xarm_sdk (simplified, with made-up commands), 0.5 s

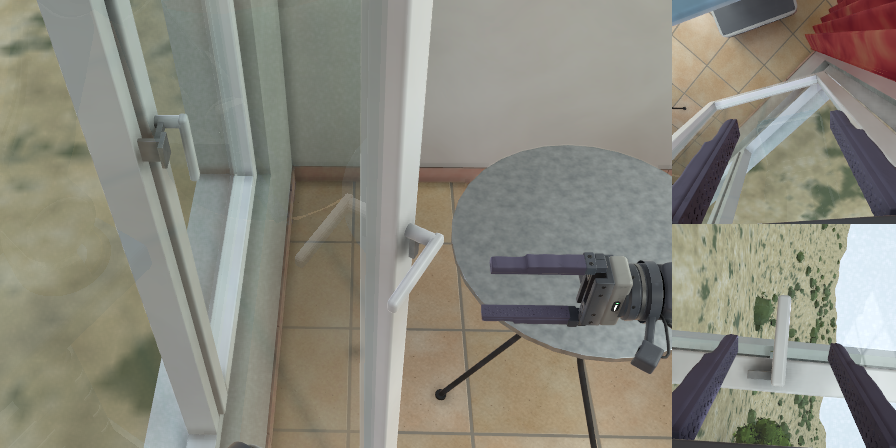R 546 -348 1346, 89 46 -1, 0 1 100, 80. L 532 113 1482, 0 0 -100, 22 98 0, 80. Camera 427 197 2082, 33 -56 -76, -87 -49 -2
right.set_servo_cartesian([546.2, -347.7, 1346.0, 90.4, 0.5, 117.4])
right.set_gripper_position(846)
left.set_servo_cartesian([531.9, 112.9, 1482.2, 180.0, -0.2, 167.3])
left.set_gripper_position(850)

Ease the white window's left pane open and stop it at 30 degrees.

finish()
